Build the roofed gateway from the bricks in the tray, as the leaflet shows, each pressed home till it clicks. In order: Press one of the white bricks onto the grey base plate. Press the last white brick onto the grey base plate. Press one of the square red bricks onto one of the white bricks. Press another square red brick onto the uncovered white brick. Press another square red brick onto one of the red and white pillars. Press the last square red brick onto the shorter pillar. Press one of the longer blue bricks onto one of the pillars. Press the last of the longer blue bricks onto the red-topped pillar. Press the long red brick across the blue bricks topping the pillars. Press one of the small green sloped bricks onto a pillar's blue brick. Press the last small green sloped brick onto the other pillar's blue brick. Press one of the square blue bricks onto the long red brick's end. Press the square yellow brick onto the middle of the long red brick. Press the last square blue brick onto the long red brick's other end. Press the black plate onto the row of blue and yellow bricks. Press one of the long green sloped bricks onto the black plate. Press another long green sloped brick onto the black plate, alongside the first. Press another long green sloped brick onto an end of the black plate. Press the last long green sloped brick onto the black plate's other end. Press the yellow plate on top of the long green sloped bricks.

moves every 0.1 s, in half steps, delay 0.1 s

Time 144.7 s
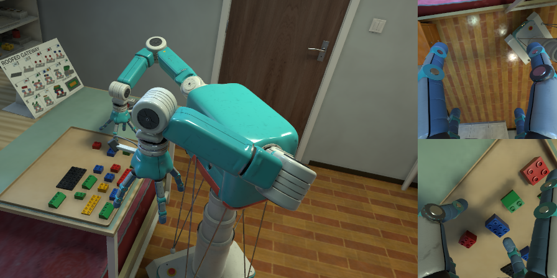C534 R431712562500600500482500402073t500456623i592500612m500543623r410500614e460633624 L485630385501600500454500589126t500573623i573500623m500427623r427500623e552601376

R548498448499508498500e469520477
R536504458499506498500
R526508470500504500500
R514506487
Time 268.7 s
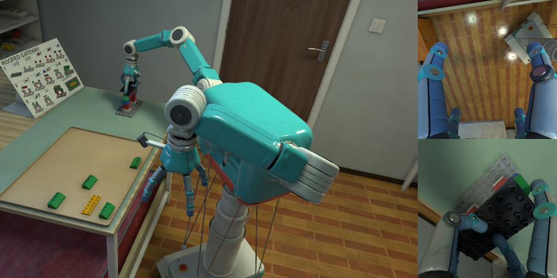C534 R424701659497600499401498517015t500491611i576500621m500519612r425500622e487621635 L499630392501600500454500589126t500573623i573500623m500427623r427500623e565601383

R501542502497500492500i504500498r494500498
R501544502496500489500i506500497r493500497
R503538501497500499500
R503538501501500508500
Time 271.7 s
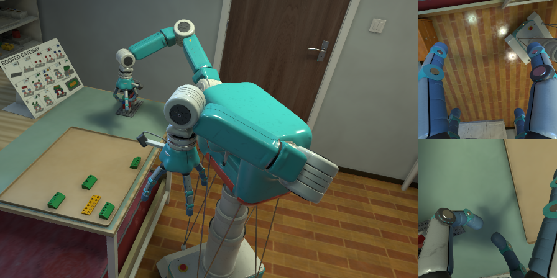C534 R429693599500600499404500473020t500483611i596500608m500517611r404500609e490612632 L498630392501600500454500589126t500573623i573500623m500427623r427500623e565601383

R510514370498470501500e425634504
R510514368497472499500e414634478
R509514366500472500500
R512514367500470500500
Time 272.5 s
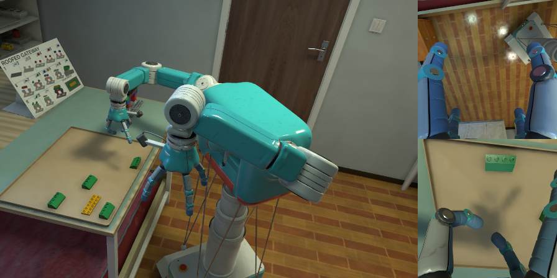C534 R433699542500600499425500434020t500483611i596500608m500517611r404500609e456657613 L498630392501600500454500589126t500573623i573500623m500427623r427500623e566601383

R512514369500472500500e453512381
R510514370500472500500e463510379
R512514367498470501500
R512514369498470501500
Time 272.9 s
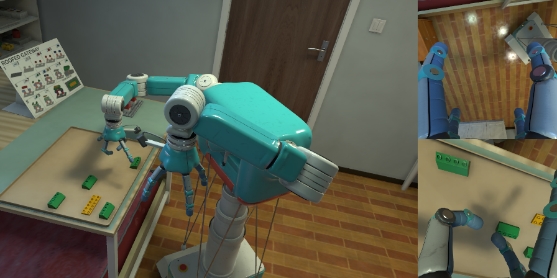C534 R435703513501600500440501420020t500483611i596500608m500517611r404500609e446662587 L498630392501600500454500589126t500573623i573500623m500427623r427500623e565601383

R512514369500470500500
R510514370500472500500
R511516372499472503500
R512522386499470503500
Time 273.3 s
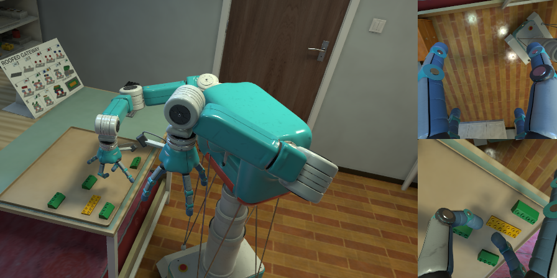C534 R437706484501600501459501409020t500483611i596500608m500517611r404500609e445663559 L498630392501600500454500589126t500573623i573500623m500427623r427500623e565601383

R510524406498472501500
R506522430498478501500
R503518453499484503500
R502510476
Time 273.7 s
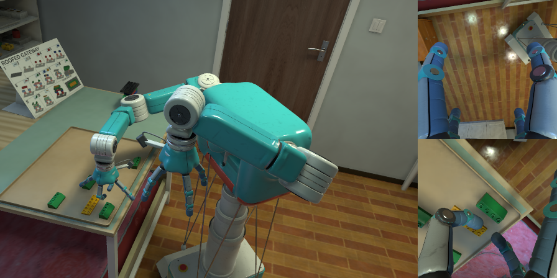C534 R439712466501600501477501403020t500483611i596500608m500517611r404500609e450663538 L498630392501600500454500589126t500573623i573500623m500427623r427500623e565601383

R502500493498496501500
hold
hold
R502498499
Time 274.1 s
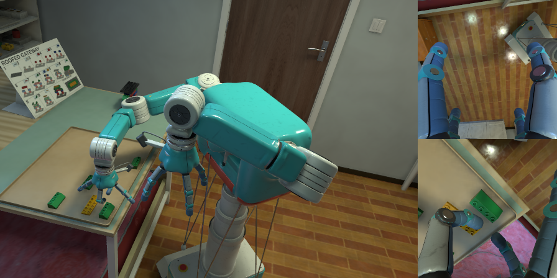C534 R439713464500600500480500402020t500483611i596500608m500517611r404500609e452663535 L498630392501600500454500589126t500573623i573500623m500427623r427500623e565601383

Rt500494505m500506505
Rt500480512m500523513
Rt500461513m500540513
Rt500456507m500547506
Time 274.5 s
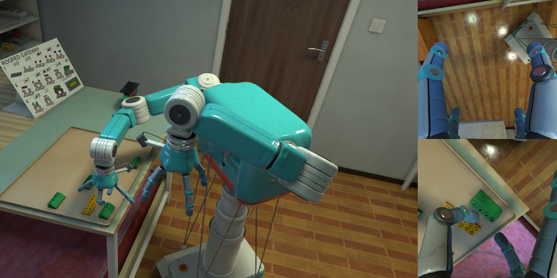C534 R439713463500600500480500402045t500471620i596500608m500529621r404500609e452663535 L498630392501600500454500589126t500573623i573500623m500427623r427500623e565601383

Rt500467501m500533500
Rt500480497m500521497
Rm500509498
hold
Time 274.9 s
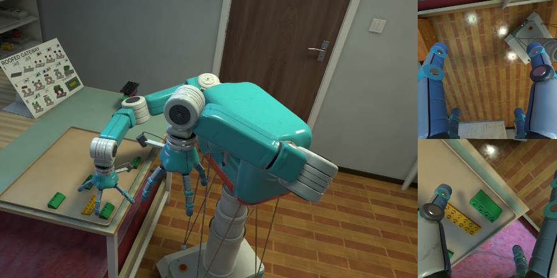C534 R439713463500600500480500402126t500430624i596500608m500570624r404500609e452663535 L498630392501600500454500589126t500573623i573500623m500427623r427500623e565601383

hold
Rt500499500
R501498502t500504501m500496500
R501510502500502500500t500513500m500488500
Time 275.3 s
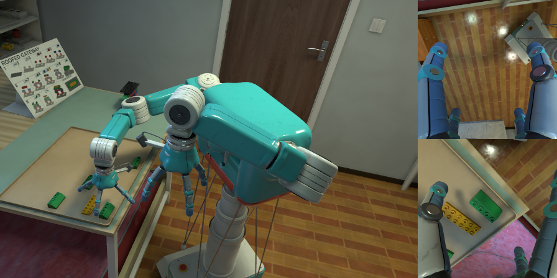C534 R439713463500600500480500402126t500427623i596500608m500572623r404500609e452663535 L498630392501600500454500589126t500573623i573500623m500427623r427500623e565601383

R501522504500504500500
R503526503t500510499m500490499
R503526501t500507500m500490500
R502528499t500505500m500489500
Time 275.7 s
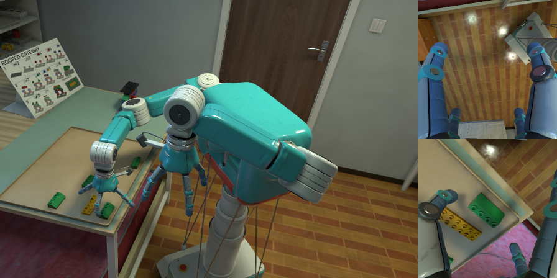C534 R439718464500600500478500402104t500442623i596500608m500559623r404500609e453665535 L498630392501600500454500589126t500573623i573500623m500427623r427500623e565601383

R501528502t500505500m500488500
R501526502t500505500m500489500
R503526501t500507500m500489500
R502518499t500508500m500488500
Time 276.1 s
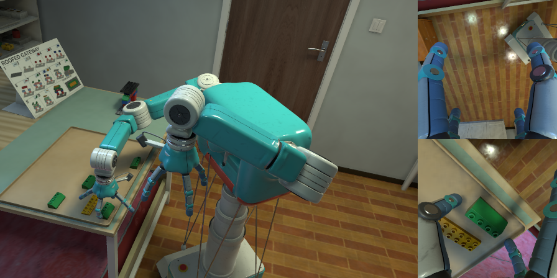C534 R439724464500600500478500402084t500448623i596500608m500546623r404500609e454669535 L498630392501600500454500589126t500573623i573500623m500427623r427500623e565601383

R502512499t500508500m500488500
Rt500508500m500488500
Rt500510500m500494500
R501496502t500512500m500495500
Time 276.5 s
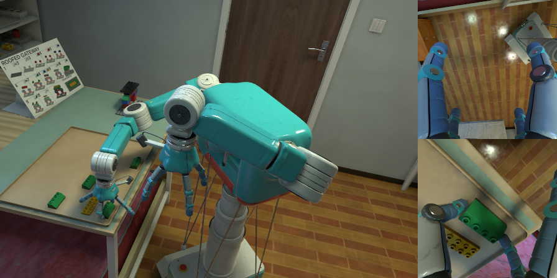C534 R439727464500600500478500402062t500458623i596500608m500533624r404500609e454670534 L498630392501600500454500589126t500573623i573500623m500427623r427500623e565601383

Rt500505499i499500501m500490497
R501492502t500515496i496500503m500471488r504500503
R501472502t500526490i495500504m500458475r505500504
R500448506t500531488i495500504m500458474r505500504e486472509
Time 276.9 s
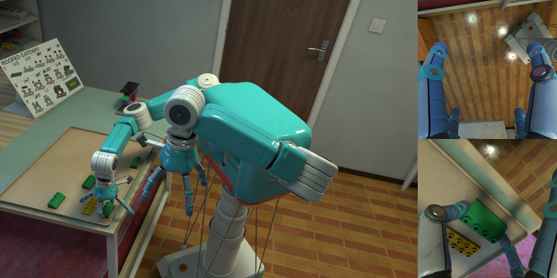C534 R439726464500600500478500402058t500460623i594500610m500531623r406500610e454670535 L498630392501600500454500589126t500573623i573500623m500427623r427500623e565601383

R500434532t500533487i495500504m500459475r505500504
R497432566i495500504r505500504
R494446601i494500504r506500504
R493462623i494500504r506500504
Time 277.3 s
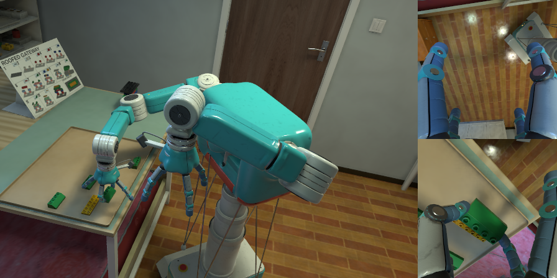C534 R438713473500600500478500402057t500460623i589500614m500530622r411500615e449665543 L498630392501600500454500589126t500573623i573500623m500427623r427500623e565601383

R493472629i494500504r506500504
R494472631i494500503r506500503
R493472634501498497500i494500503r506500503
R493472634i494500503e509472630
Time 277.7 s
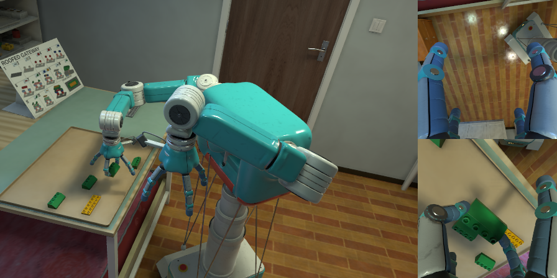C534 R437707501500600500478500402057t500460623i581500619m500530622r419500619e444664569 L498630392501600500454500589126t500573623i573500623m500427623r427500623e565601383

R492474632i495500502r505500502e519470624
R494472631e531470621
R494472631e541462621
R492472632
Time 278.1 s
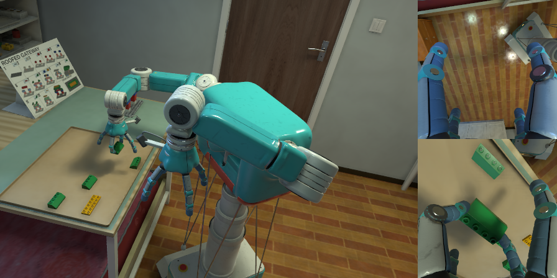C534 R435702529500600500479500402057t500460623i576500621m500530622r424500621e448658597 L498630392501600500454500589126t500573623i573500623m500427623r427500623e565601383

R492472632
R494472631500498500500
R492472632
R491472630
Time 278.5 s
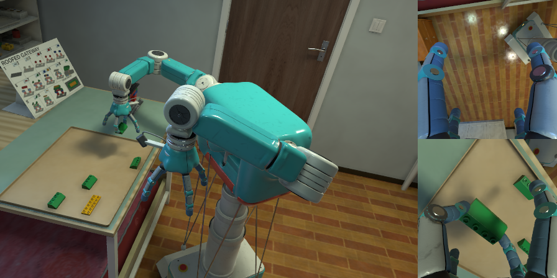C534 R433697558500600500480500402057t500460623i575500621m500530622r425500621e462646621 L498630392501600500454500589126t500573623i573500623m500427623r427500623e565601383

R492472632
R492472632
R492472632
R492472632
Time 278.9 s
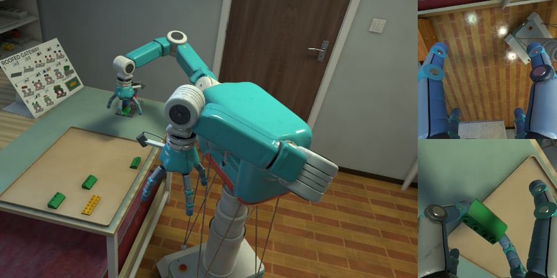C534 R431691586500600500480500402057t500460623i575500621m500530622r425500621e481626634 L498630392501600500454500589126t500573623i573500623m500427623r427500623e565601383

R493474634e558436497
R493478634502498499500
R492482632
R493486634
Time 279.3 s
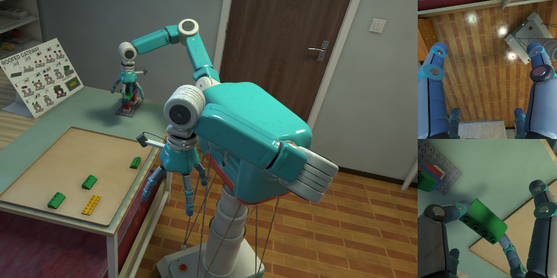C534 R429687614500600500481500402057t500460623i575500621m500530622r425500621e494611634 L498630392501600500454500589126t500573623i573500623m500427623r427500623e565601383

R493492634
R494496631
R495504620
R495512603
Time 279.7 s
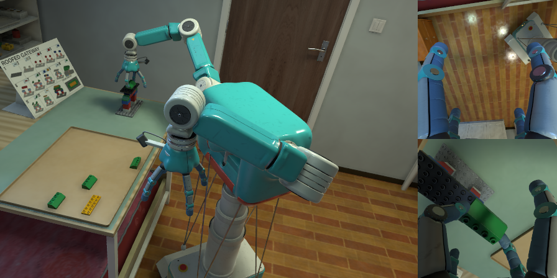C534 R427686642500600500481500402057t500460623i575500621m500530622r425500621e496610634 L498630392501600500454500589126t500573623i573500623m500427623r427500623e565601383

R495518580
R496518556503498501500
R500522530
R501526510
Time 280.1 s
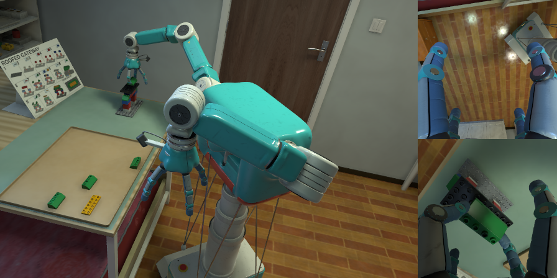C534 R426690658500600501482501402057t500460623i575500621m500530622r425500621e492616635 L498630392501600500454500589126t500573623i573500623m500427623r427500623e565601383

R503520501
R500510500
hold
Rt500532487m500459477
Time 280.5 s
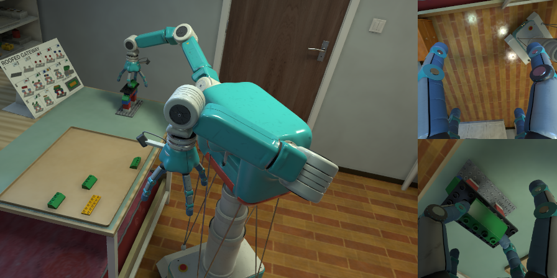C534 R426694658500600501482501402057t500460623i575500621m500530622r425500621e491617636 L498630392501600500454500589126t500573623i573500623m500427623r427500623e565601383

hold
hold
R504500499m500458475
R506504498501500502500
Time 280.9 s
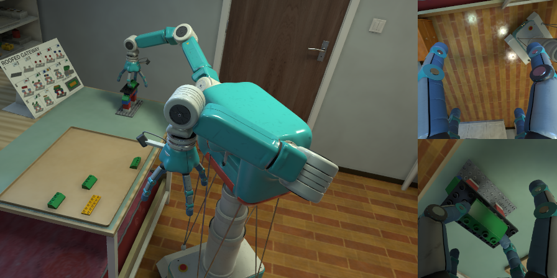C534 R426694658500600501482501402057t500461623i575500621m500531623r425500621e491617636 L498630392501600500454500589126t500573623i573500623m500427623r427500623e565601383

R506504498
R504502499
R500502500
R501504502
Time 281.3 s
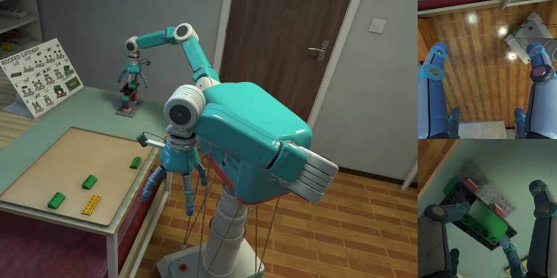C534 R427695658499600502482501402057t500461623i575500621m500531623r425500621e492616636 L498630392501600500454500589126t500573623i573500623m500427623r427500623e565601383

R501508502
R500512500
R500518500
R500526500
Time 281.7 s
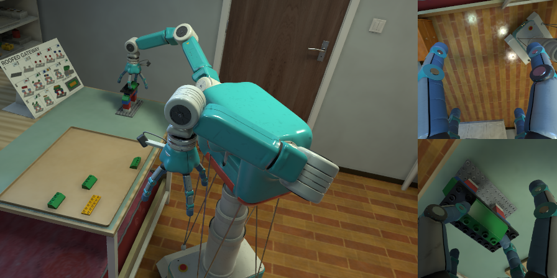C534 R427696658499600502482502402057t500461623i575500621m500531623r425500621e491617636 L499630392501600500454500589126t500573623i573500623m500427623r427500623e565601383

R500530500
R500532500
R500520500
R500508500
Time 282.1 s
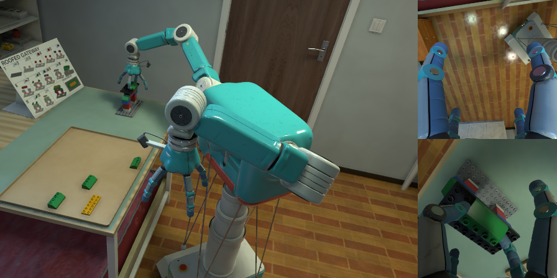C534 R427697658498600502482502402056t500461622i575500621m500531622r425500621e491618636 L499630392501600500454500589126t500573623i573500623m500427623r427500623e565601383

R500504500
R502500499
hold
hold
hold
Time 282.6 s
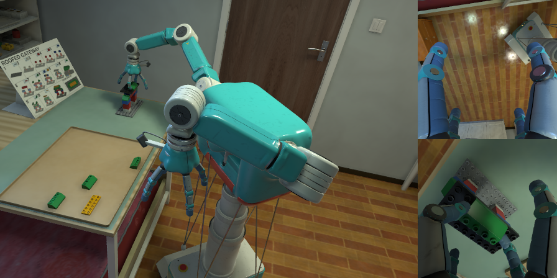C534 R427697658499600502482501402057t500461622i575500621m500531622r425500621e491617636 L498630392501600500454500589126t500573623i573500623m500427623r427500623e565601383

R500500500t500517496m500476491
R500498500t500501500m500499500
Rt500499500m500501500
R503494501t500498500m500502500
R503476501t500497500m500503500
R502456495t500493500i506500497m500511500r494500497
R506446468t500484500i510500495m500520500r487500493
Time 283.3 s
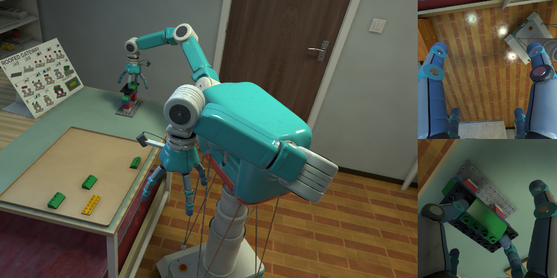C534 R427695658499600501482501402063t500457623i575500621m500534623r425500621e492617636 L498630392501600500454500589126t500573623i573500623m500427623r427500623e565601383

R514450436t500482500i515500492m500524500r487500493
R521468402t500488500r486500491
R526486377499498498500t500497500i511500492r490500493
R527498368497498499500
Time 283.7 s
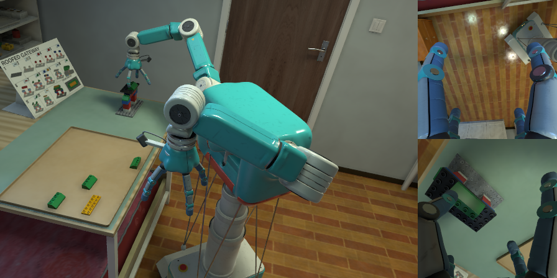C534 R429686645499600502482502402103t500440623i589500614m500556623r411500614e498609634 L498630392501600500454500589126t500573623i573500623m500427623r427500623e565601383

R527504368t500501500i505500496m500501500r497500497
R529512368498498501500
R529520368r499500499
R528530370497498499500r497500497
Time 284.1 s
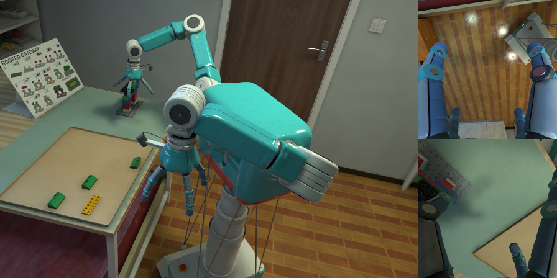C534 R435687617499600502483501401106t500440623i596500609m500560623r406500611e500605632 L498630392501600500454500589126t500573623i573500623m500427623r427500623e565601383

R526536373r497500497
R526538373r497500497
R528538372497498499500
R528538372
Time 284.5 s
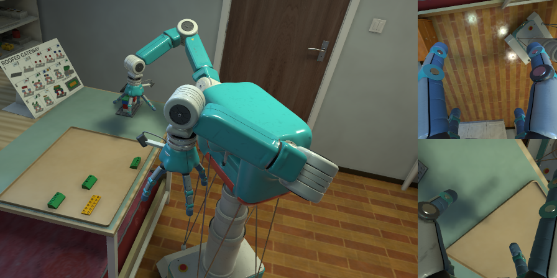C534 R441695589500600501485501401106t500440623i596500609m500560623r407500611e491613633 L498630392501600500454500589126t500573623i573500623m500427623r427500623e565601383

R527538375
R526540373
R526540373500498500500
R525538386
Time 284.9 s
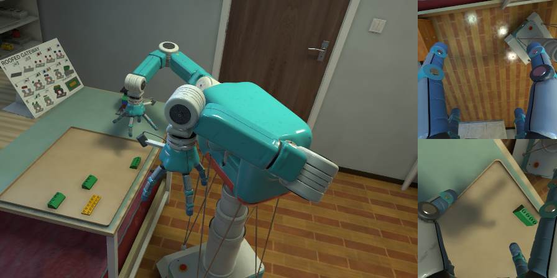C534 R447703561500600500485500401106t500440623i596500609m500560623r407500611e470643629 L498630392501600500454500589126t500573623i573500623m500427623r427500623e566601383

R522536404498498501500
R518530428
R513522451
R508510474
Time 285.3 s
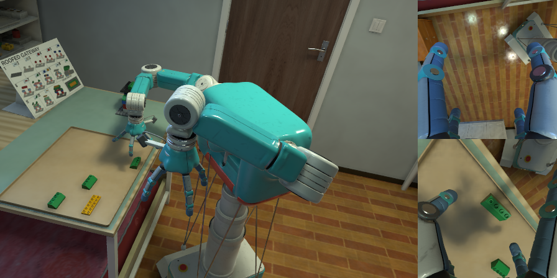C534 R451711540500600500487500401106t500440623i596500609m500560623r407500611e457662613 L498630392501600500454500589126t500573623i573500623m500427623r427500623e566601383

hold
hold
hold
R502530499t500508500m500492500r497500497
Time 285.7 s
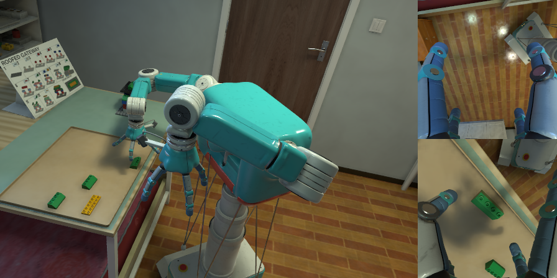C534 R452713537500600500487500401106t500440623i596500609m500560623r407500611e455664609 L498630392501600500454500589126t500573623i573500623m500427623r427500623e565601383

R502560499t500512500m500488500
R502562499t500511500m500488500
R501546502500500500500t500507500m500488500
R502528499m500488500r497500497
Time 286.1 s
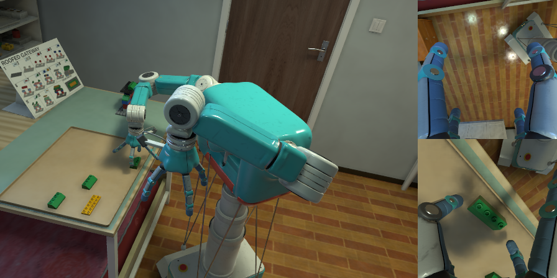C534 R452723537500600500487500401086t500451623i596500609m500550623r407500611e457669609 L498630392501600500454500589126t500573623i573500623m500427623r427500623e565601383

R502514499t500504500m500488500
Rt500505500m500488500
R501500502t500508500m500489500
Rt500512500m500495500
